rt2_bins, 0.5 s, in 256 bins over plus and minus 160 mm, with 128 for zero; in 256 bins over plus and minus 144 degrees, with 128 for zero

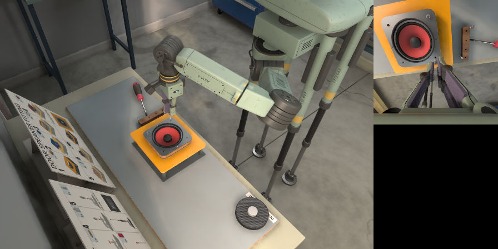R 642 -55 145, 0 0 -100, -16 -99 0, 7. Base. Camera 1057 568 921, -40 -52 -75, -79 61 0

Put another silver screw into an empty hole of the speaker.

0 128 129 127 128 128 128 245 128 128 128
